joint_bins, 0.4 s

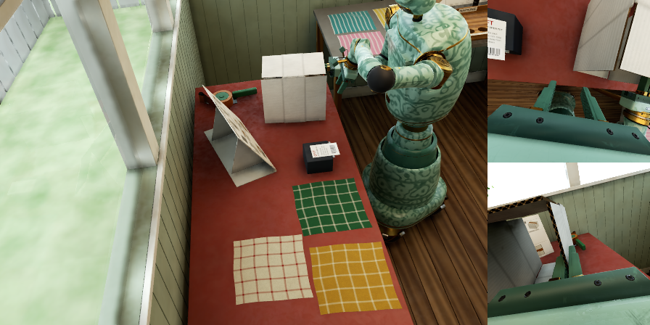R joints 3 22 -33 135 -36 -63 74, 474 -178 181, 100 -9 1, -9 -100 0, 3. L joints 123 34 -100 132 112 -87 123, 400 78 237, 32 -15 -94, -6 -99 13, 48. Torso joints 293. Base. Camera 743 1640 1353, 6 -72 -70, -99 3 -11

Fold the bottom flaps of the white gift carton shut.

138 126 132 118 136 131 125 1 118 92 94 124 70 107 187 118 128 128 128 128
